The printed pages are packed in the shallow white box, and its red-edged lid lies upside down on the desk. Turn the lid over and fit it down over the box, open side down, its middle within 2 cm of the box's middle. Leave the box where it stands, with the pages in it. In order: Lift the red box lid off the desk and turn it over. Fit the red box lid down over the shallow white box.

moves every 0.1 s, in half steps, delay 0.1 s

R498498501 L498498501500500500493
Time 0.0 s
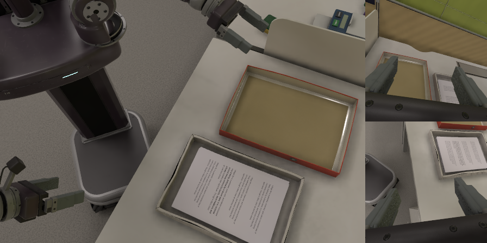C563 R416697307555574540582462457094e369596319 L535676399578530444448481417094e469594424

R499500503496498501500 L501512491503500501500
R502504506491496505500 L508534474505500502494
R506506506486494509500 L516556454508500506500
R511508507481494513500 L520574442511500509493
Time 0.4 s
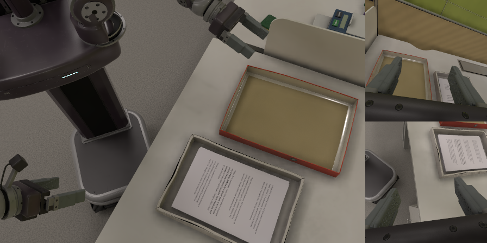C563 R416697307552576538584463460094e369596320 L537681395577532445448482417081e471596423

R511508509479494514500 L522582435514500510500
R511508509479492514500 L521584433516500509493
R509508507479490514500 L521584433516500509500
R510506509481490513500 L520584436516500509493
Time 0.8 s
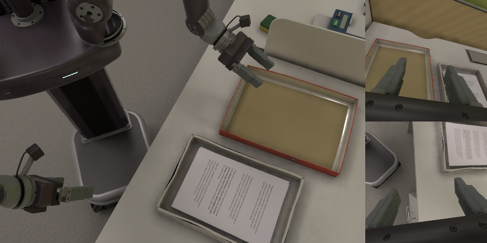C563 R420699309542586528589466470094e374593325 L542698382575542448449487415067e480606413

R511506509481490511500 L520584436516500509500
R513506508479490512500 L519584434516500509494
R511508509479490512500 L519582434515500512500
R511508509479490512500 L520582436515500512493
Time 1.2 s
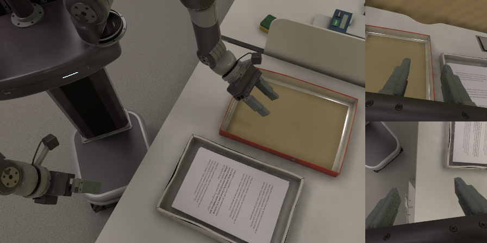C563 R422701310533593518594471481094e379590331 L547717368571553453449493414054e487618401

R513506508481490511500e513496514 L521578440516500509500e494570451
R516506509480488509500e512498511 L519574445516502509493e472578463
R512506511481490507500e515500514 L511558454511502509500e466572476
R509504507485492505500e510498511 L506544464509500507500e473560484
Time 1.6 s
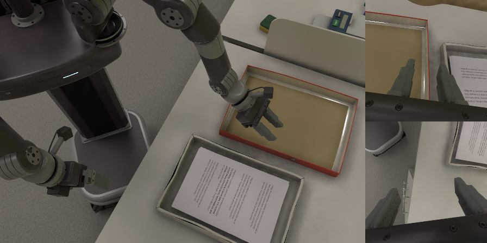C563 R426703312525597507597476493094e384589336 L552733355566563459448498414040e486633391

R506500504491496503500 L503526478506500504500e483538489
L501510491e492518496
hold
hold
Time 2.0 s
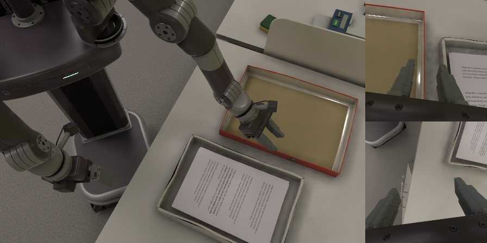C563 R427704312523597502597477497094e386589338 L553738351565566461448500414040e482642389

hold
hold
L498496501
R494498502 L496494501
hold
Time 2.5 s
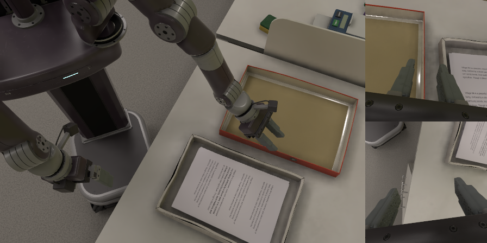C563 R427703312523597502597477497094e386589338 L553738351565566461448500414040e482642389

hold
hold
L498502501
L504522499
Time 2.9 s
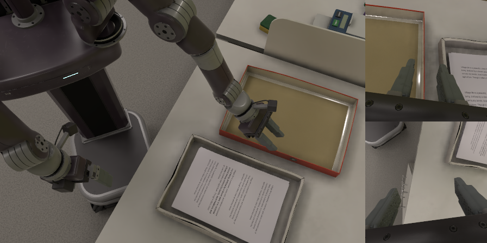C563 R427703312523597502597477497094e385589338 L553738351565566461448500414040e482641389

L509544495
Re502500499 L512560492e506568494
L514564491500498500486
L510556492
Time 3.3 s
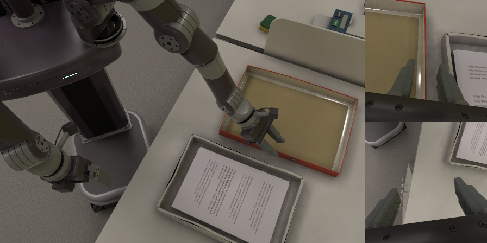C563 R427703312523597502597477497094e385589338 L556748349564566461449500414039e484650388

L507540495
L502518499
hold
hold
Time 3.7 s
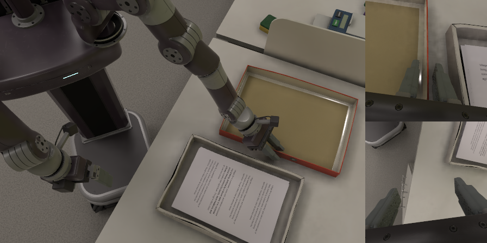C563 R427703312523597502597477497094e385589338 L557755348565566461449500414026e485660387

L498498501500500500474
hold
hold
hold
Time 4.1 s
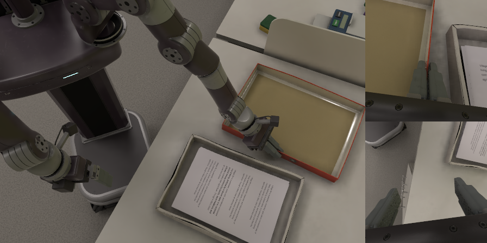C563 R427703312523597502597477497094e386589338 L557755348565566462449500414006e485660387

hold
hold
R510502505489492500500 L498474501
R522504509478486497500 L498446501
R527506512471482495500 L499422498496500501500
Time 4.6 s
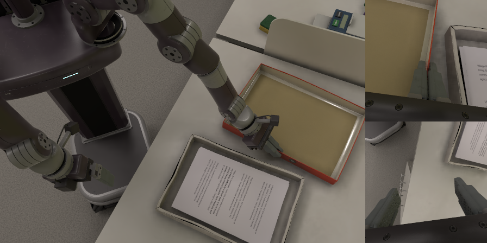C563 R429704312523597498597477502094e386589339 L557752348565566461449500414006e485658387

R530506513470482492500 L498412494491498505500
R533504510469482490500 L495406487486498507500
R532502508468482492500 L490406478484498508500
R532502508468480492500 L488408470482498508500
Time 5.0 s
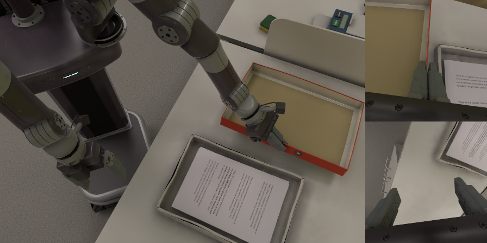C563 R436705314529594480595475520094e391590345 L556735347562566458451491413006e484643388

R532502508468480492500 L486410465480498509500
R532502508468482492500 L482412462477498508500
R530502508468482492500 L479412459477498508500
R532500506469482490500 L478414455476498510500
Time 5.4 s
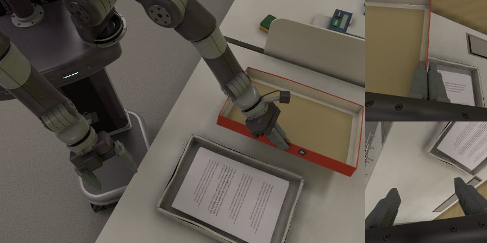C563 R443706316538585464589477538094e396593350 L553717339559563450454475415006e482628387

R532498506469482485500 L477416453475498513500
R530496507471482483500 L477420451472498512500
R530496507472482480500 L475424452472498512500
R530496507473484478500 L476430455472498512500
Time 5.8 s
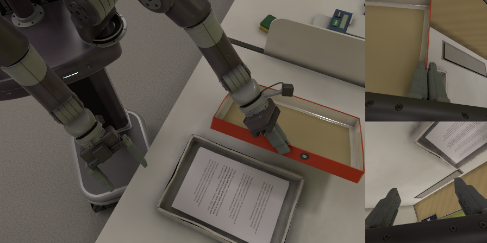C563 R450706317551572452581479555094e401598353 L549701330555558440460455420006e478616386

R528496507475484477500 L478432455472498512500
R526494508476482474500 L478436455470498512500
R525492506476482474500 L477440457471498514500
R523492505476484474500 L477444459473498514500
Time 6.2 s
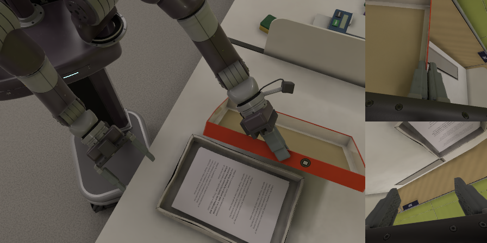C563 R457705318568552449569477568094e405606354 L544688321551550430467436430006e476608385

R521492505478486472500 L476448462472496512500
R521492505478488472500 L477448464472496512500
R521492505478488472500 L477452466472496512500
R520490508477488470500 L480452467472498512500
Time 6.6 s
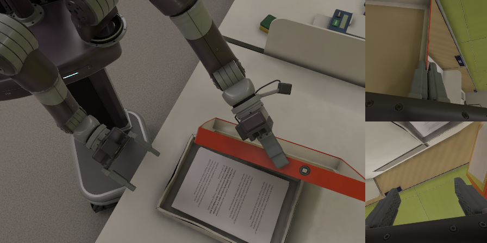C563 R463704319582527450556477579094e409620351 L539677312549539422478419446006e472604383

R517490507477488470500 L480458467473498514500
R517490507477490470500 L478462467473496514500
R517490507477490470500 L479464469472496512500
R515490507477492470500 L479468469472496512500
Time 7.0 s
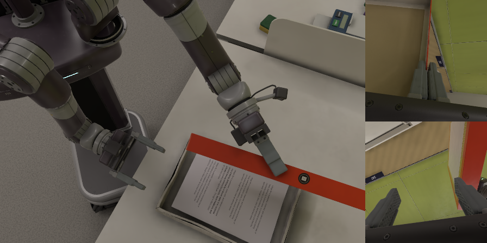C563 R467702320588504453546479586094e411630350 L536670305548529417487409460006e471603382

R515490506477492470500 L479472471472496512500
R513490506477494470500 L480480473474498511500
R511490507479494469500 L481484477476498510500
R509490507483496474500e459566516 L485486482482498508500
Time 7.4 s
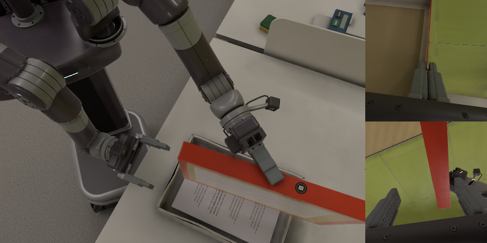C563 R470701321588477460538485591094e412644349 L532666299548517414496402479006e469605380

R506492504486498479500e457554517 L488490489487498506500e502502493
R499492504492498488500 L490492495
hold
L498496501498500501500
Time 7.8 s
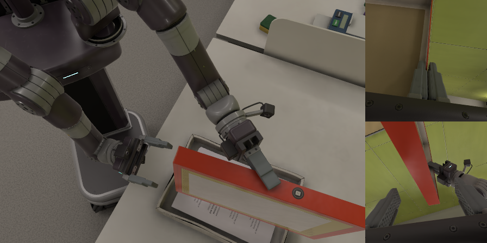C563 R472700322585463464534488593094e406655351 L531664297549512413500401486006e469605378

hold
hold
R514486491495500504487
R529474479492500507475
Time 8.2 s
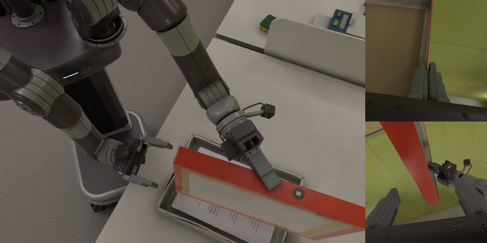C563 R472700322586463464534489593094e406655351 L531664297549512413501401487006e469606378

R541468471491500505500
R545470472493498505487
R543474477495498504500
R533480486
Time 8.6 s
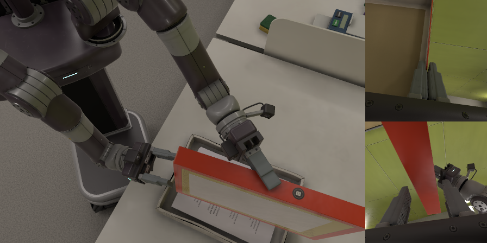C563 R481694316587464467534496594056e407651348 L531664297549512413501401487006e469606378

R517488494
hold
hold
R496498501500500500460
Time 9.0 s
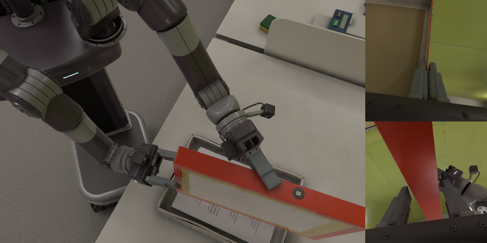C563 R485692314588465467534496594056e408650347 L531664297549512413501401487006e469606378

R496498501500500500460
R498498501500500500460
R498498501500500500490
R496498501500500500490
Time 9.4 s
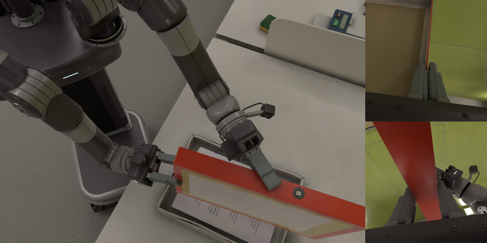C563 R485692314588465467534496594039e408650347 L531664297549512413501401487006e469606378

R496496501500502500490
hold
hold
R498498501500500500500
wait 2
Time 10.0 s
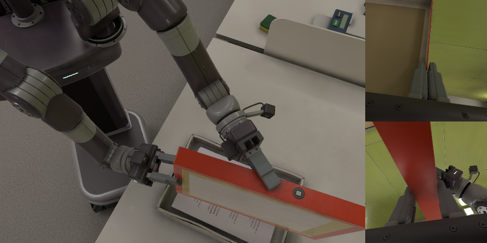C563 R485692314588465467534497594039e408650347 L531664297549512413501401487006e469606378

L496496501500500500530
hold
hold
hold
L498498507501500497504
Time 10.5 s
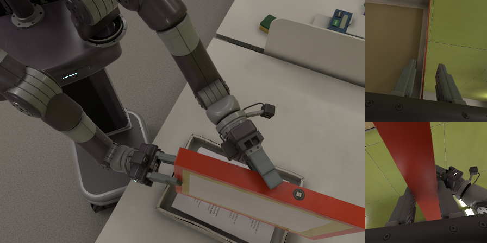C563 R485692314588466467534496594038e408650347 L531664297549512413501401487036e469605378

L502498529
R497496503497500499500 L506500559505502496510
R496492506492500501500 L512506583511506490500
R495486510485500505500 L516516596520508485511
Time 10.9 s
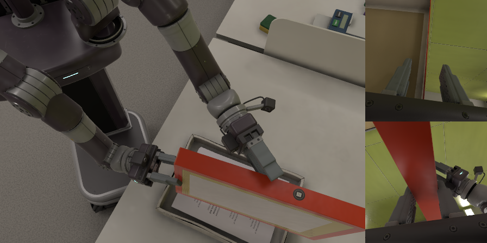C563 R485693314588466467534497594038e408650347 L532665302548513413499401485050e469604381

R496482512474498509500 L520522593525510481500
R497478516466496512500 L518524583526512478511
R497480516465496514500 L517528573528512476500
R497484516463498515500 L515528567528512478511
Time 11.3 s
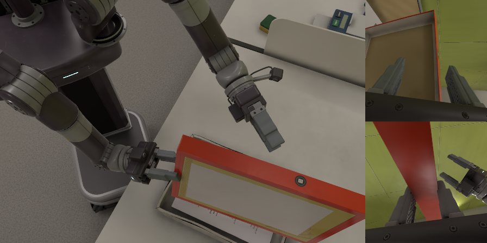C563 R485690317591468474532515594038e406646346 L536669321545521413485406470072e473602390

R496490518463498515500 L513528563528512478500
R496494520463498515500 L512528559528512478511
R496500520465496514500 L511528557528512478500
R496506520465496514500 L511526556528510478500
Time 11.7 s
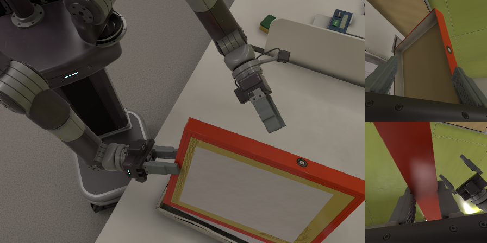C563 R485688320595475483527543586038e405640344 L540676334541531414466418454094e476603397

R496512518463498515500 L511526556526510478500
R496518520463498515500 L510526554526512478500
R496522520465496514500 L510528554528512478500
R496526520465496514500 L510528552528510478500
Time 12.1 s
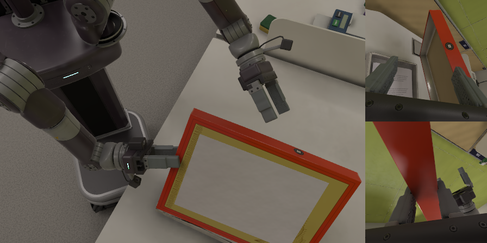C563 R484691324598483491518567572038e404637343 L543682345540541418450435443094e478604402

R496534520463496515500 L508528552528510478500
R496538520463498515500 L507526551528512478500
R496542520465498514500 L509526550528512478500
R496546520465498514500 L509528550526510478500
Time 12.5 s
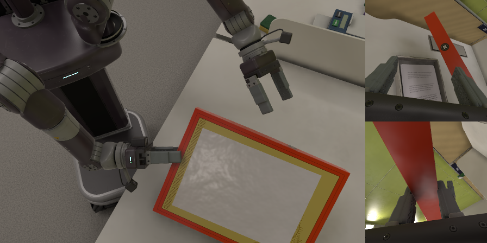C563 R484699328600494497507585552038e404638344 L545688356541550424435457437094e479605406

R496552520465496514500 L509528550526510478500
R496552520465496516500 L509524550526510478500
R495546517469498515500 L508524546526510478500
R494536515476498510500 L506520540523510481500
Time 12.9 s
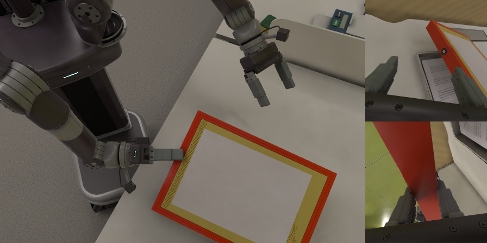C563 R484710332600505499495596529038e404642345 L548694366544557431425481437094e479607409

R496520508487498505500 L503516533518508485500
L502512525513504489500
L500504513508502493500
hold
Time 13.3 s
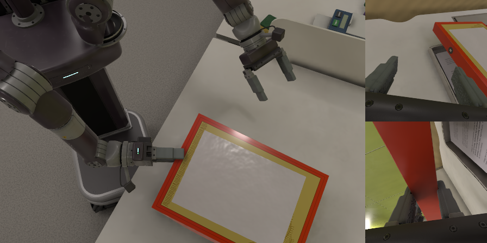C563 R484715334599511500489598518038e405644346 L549698373547561436420498440094e479609411

hold
R499496503499500496500 L496498501
hold
hold
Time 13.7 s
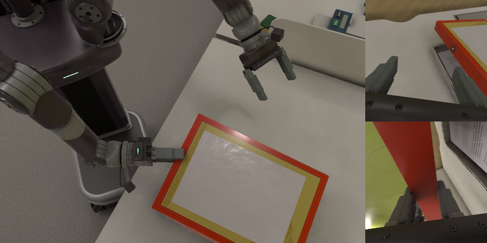C563 R484715334599510499490598518038e405644346 L549699374547562437420500440094e479609411

hold
hold
R496496501
hold
hold
R498496501
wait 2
R498520505
R500542511497500497500
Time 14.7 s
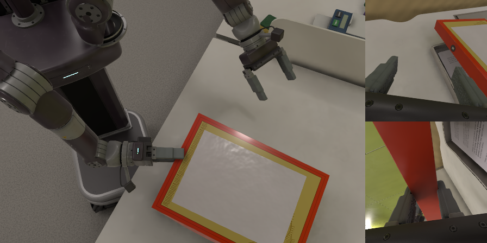C563 R484715334599510499490598519038e405644346 L549699374547562437420500440094e479609411

R500556513
R500556511
R496556508497502499500
R493552505497500497500
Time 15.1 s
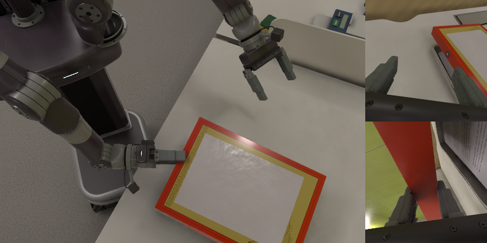C563 R485725336600509500491598517038e405655347 L549699374547562437420500440094e479609411

R487536506
R486518509499496498500
R487508511497496499500
R488508508496496499500
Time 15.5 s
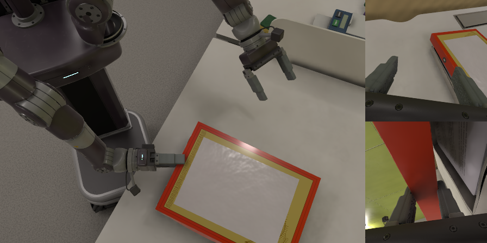C563 R483734337600508501492598516038e404664348 L549699374547562437420500440094e479609411

R492514507492496501500
R492524507486496503500
R493528509486498503500
R490526508486500503500
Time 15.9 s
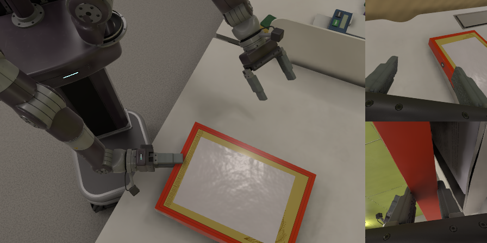C563 R482737339600510502490599510038e403667348 L549699374547562437420500440094e479609411

R487516506
R483504506
R481500507
R481498507
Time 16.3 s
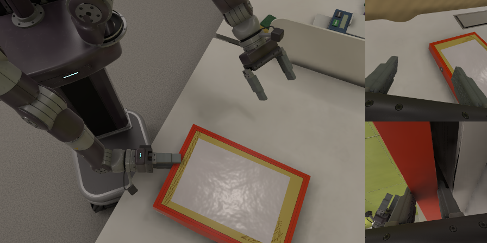C563 R479742340599512502488599505038e403669349 L549699374547562437420500440094e479609411

R487498505500500500500
hold
hold
hold
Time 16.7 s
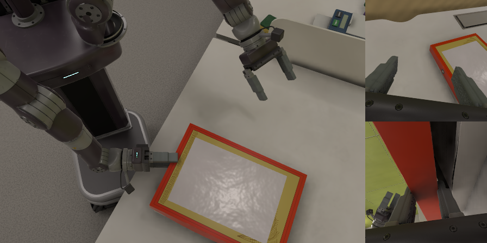C563 R477742341599512502488599505038e402669349 L549699374547562437420500440094e479609411

R496498501501500502510
R496498501501500502509
R496498501
hold
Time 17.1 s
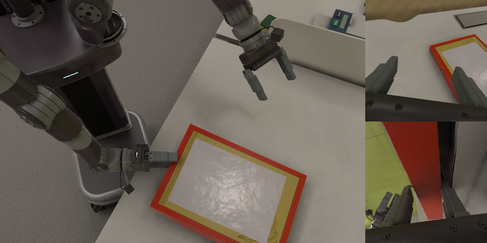C563 R477742341599512502487599505047e402668349 L549699374547562437420500440094e479609411

R498498501500502500503
R499492503502502506500
R495488504505500513506
R495488504508498516500
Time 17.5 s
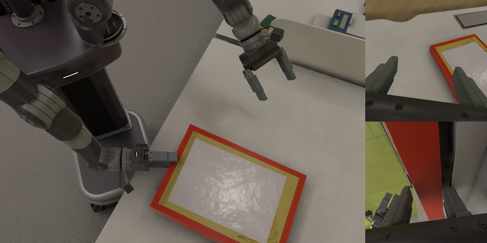C563 R477741341599515501485599506057e403664349 L549699374547562437420500440094e479609411

R494494502508500516507
R496498501508500516500
R500502500508500516510
R502506499
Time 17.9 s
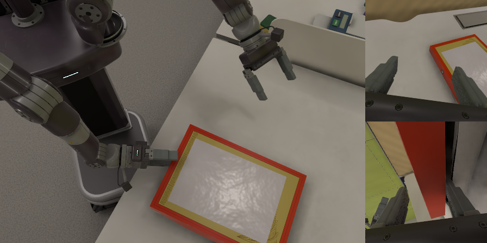C563 R476740341597526502474596511064e404659348 L549699374547562437420500440094e479609411

R502510499501500504510
R502514499
R504514499500500500510 L498498501
R503514497499500498500
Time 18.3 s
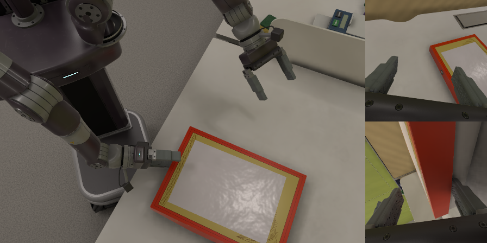C563 R477743341595530503469594513084e405659348 L549699374547562437420500440094e479609411

R501512497499500496500
R498508501
hold
hold
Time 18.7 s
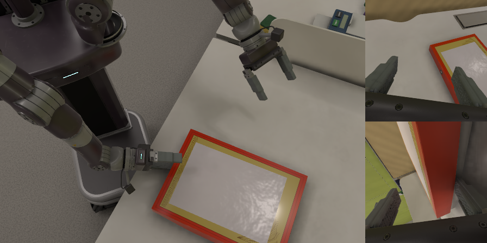C563 R478746341596529503471595513094e404663348 L549699374547562437420500440094e479609411

hold
hold
R500498500
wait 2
R491500503
R482500508499500498500
R474498511497500497500
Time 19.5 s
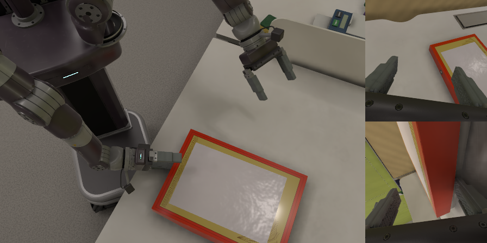C563 R477746341596529503471595513094e404662348 L549699374547562437420500440094e479609411

R472492512
R477480508
R482466504
R479442495503500503500
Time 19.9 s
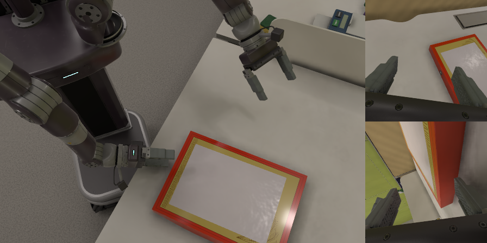C563 R472742343596528502472595512094e403658348 L549699374547562437420500440094e479609411

R473422482505500507500
R471412470506500511500
R473416465506500513500
R477430465506498511500
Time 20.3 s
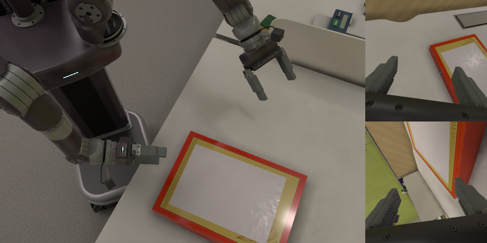C563 R467728339594534503466593515094e401643344 L549699374547562437420500440094e479609411

R481446471503498509500
R490470482502500506500
R495488493
hold
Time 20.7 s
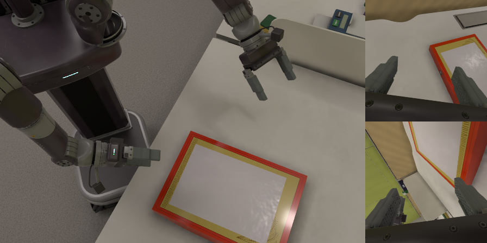C563 R464719334592539504461590517094e397629340 L549699374547562437420500440094e479609411

hold
hold
hold
hold
